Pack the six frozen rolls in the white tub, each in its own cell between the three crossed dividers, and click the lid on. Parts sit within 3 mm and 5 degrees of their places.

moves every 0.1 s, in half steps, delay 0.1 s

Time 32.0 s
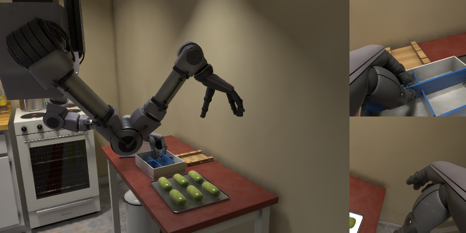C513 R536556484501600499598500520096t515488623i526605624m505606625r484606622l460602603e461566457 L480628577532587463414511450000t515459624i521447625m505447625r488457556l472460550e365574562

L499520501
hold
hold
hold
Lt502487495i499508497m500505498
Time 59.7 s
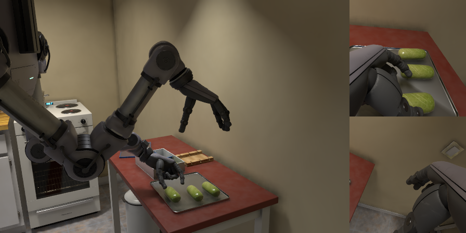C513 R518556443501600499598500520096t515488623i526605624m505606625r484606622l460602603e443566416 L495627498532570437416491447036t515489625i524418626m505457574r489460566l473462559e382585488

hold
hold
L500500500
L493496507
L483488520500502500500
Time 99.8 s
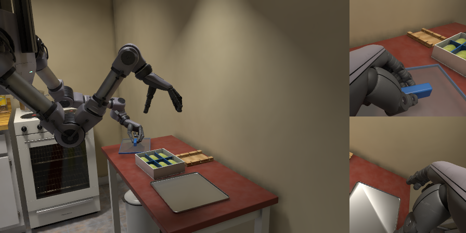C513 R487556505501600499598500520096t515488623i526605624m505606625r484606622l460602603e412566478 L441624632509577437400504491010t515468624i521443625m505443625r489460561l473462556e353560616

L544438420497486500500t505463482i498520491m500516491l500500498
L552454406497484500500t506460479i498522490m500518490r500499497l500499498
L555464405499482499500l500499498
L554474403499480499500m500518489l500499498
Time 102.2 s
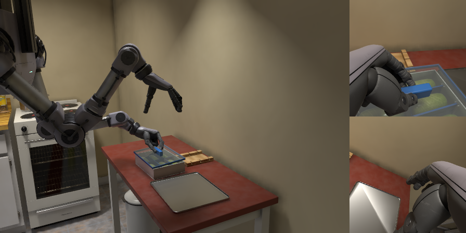C513 R487556505501600499598500520096t515488623i526605624m505606625r484606622l460602603e412566478 L476618569539575447414509450009t515467624i521443625m505443625r488458556l472461551e360584555

L500510503
L504506507499498501500
L503504508497498503500
L503506508496500504500t507460479i498523488m500518490r500499500l500499499
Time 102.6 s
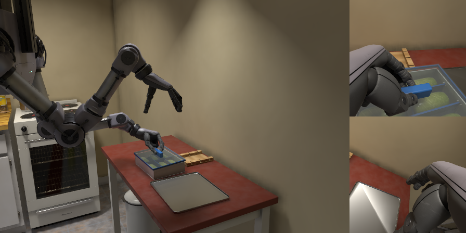C513 R487556505501600499598500520096t515488623i526605624m505606625r484606622l460602603e412566478 L477619570539575447414508449009t515467624i521443625m505443625r488458556l472461551e360584555

L502510504496500504500
L500514500496500504500
hold
hold
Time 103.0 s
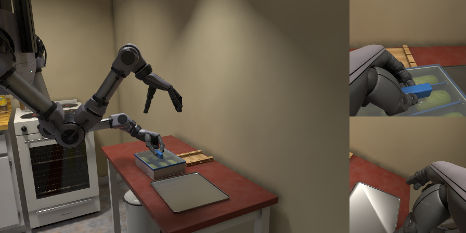C513 R487556505501600499598500520096t515488623i526605624m505606625r484606622l460602603e412566478 L477621570537575444414504449009t515467624i521443625m505443625r488457556l472460550e361584557

hold
L497510500
L496518499
L494524497
L491530497
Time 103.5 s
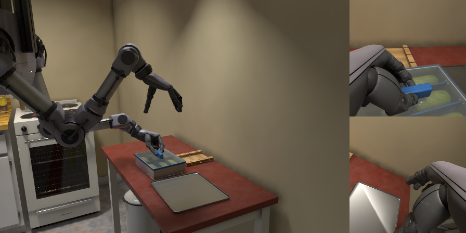C513 R487556506501600499598500520096t515488623i526605624m505606625r484606622l460602603e412566478 L477622570537574444414505449009t515468624i521443625m505443624r488457556l472460550e361584557

L490534496t505460479i498521491m500518490
L489536495
hold
L489534495
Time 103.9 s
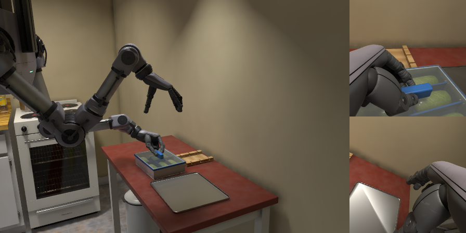C513 R487556506501600499598500520096t515488623i526605624m505606625r484606622l460602603e412566478 L477622570538574444414506449009t515468624i521443625m505444624r488457556l472460550e360584557

L491524497
L494512497
L496504499
L499498499
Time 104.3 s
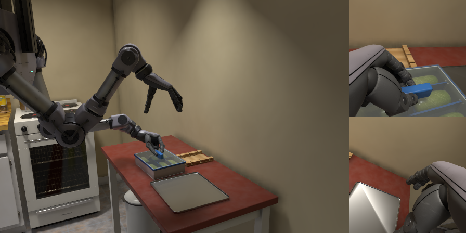C513 R487556505501600499598500520096t515488623i526605624m505606625r484606622l460602603e412567478 L477622570537574444414505449009t515467624i521443625m505443624r488457556l472460550e361584557

L500496500
L500494500
hold
hold
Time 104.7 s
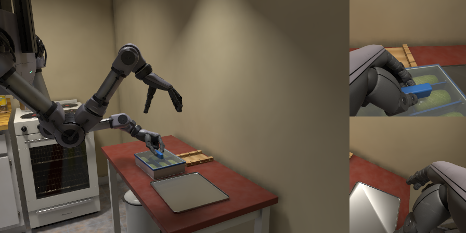C513 R487556505501600499598500520096t515488623i526605624m505606625r484606622l460602603e412567478 L477622570536575444414504449009t514467624i521443626m505443625r488457556l472460550e361584557

hold
L501498501t505469487i499517493m500515492
L501502501t502489497i500506498m500505498
Lt500501500i500499500m500499500
L500502500
Lt500500499i500499500m500499500
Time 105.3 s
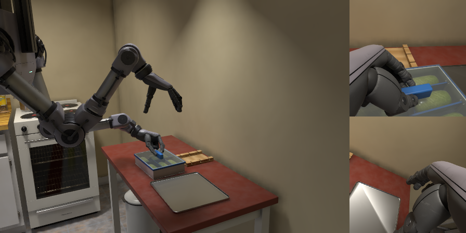C513 R487556505501600499598500520096t515488623i526605624m505606625r484606622l460602603e412566478 L477622570537575444414504449013t514470624i521442626m505442625r488457556l472460550e361584557

L500498500i500499500m500499500
L500480500t500501500i500497500m500497500
L496458499t500505500i501491500m500493500r500501503l500501503
L477438498t500508500i501490500m500490500r500501505l501502505
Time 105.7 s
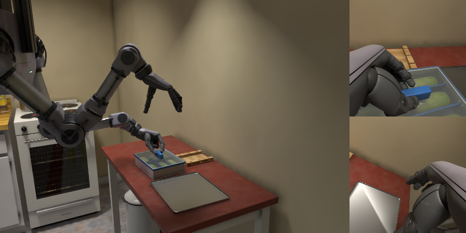C513 R487556505501600499598500520096t515488623i526605624m505606625r484606622l460602603e412566478 L477619570537575444414504449016t514471624i522440626m505440625r488457556l472460550e361584557

L455428495t501510500i501489500m500489500r500501505l501503506
L435432493t501510500i501490500m500489500r500501505l500502505
L428440492t500510501i501489500m500489500r500501504l500500504
L439456491t500510501i501489500m500488500r500502504l500500503
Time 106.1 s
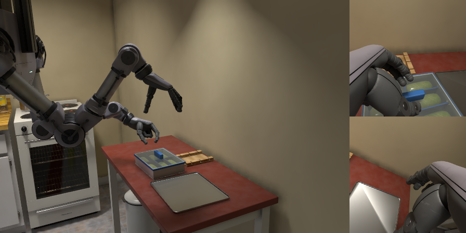C513 R487556505501600499598500520096t515488623i526605624m505606625r484606622l460602603e412566478 L467605569537575445414504449040t515482624i523426626m505426625r488458562l473463557e354585556

L460470495t500511500i501489500m500488500
L480484498t500510500i501490500m500490500
Lt500506500r500500501
Lt500503500m500497500
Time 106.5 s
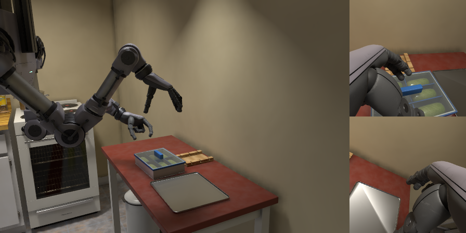C513 R487556505501600499598500520096t515488623i526605624m505606625r484606622l460602603e412566478 L459599568537575445414504449066t515494625i524413626m505413625r489460565l473463559e346585555

hold
hold
hold
hold
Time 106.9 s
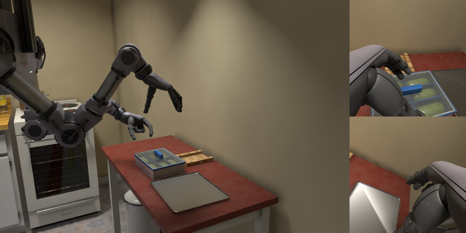C513 R487556505501600499598500520096t515488623i526605624m505606625r484606622l460602603e412566478 L459599568536575444414504449069t515496625i524411626m505411625r489460566l473463559e346585555

hold
hold
hold
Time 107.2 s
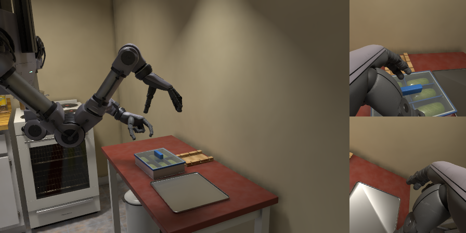C513 R487556505501600499598500520096t515488623i526605624m505606625r484606622l460602603e412566478 L459599568536575444414504449069t515496625i524411626m505411625r489460566l473463559e346585555

hold
hold
hold
hold
hold
hold
hold
hold
L500498500
done
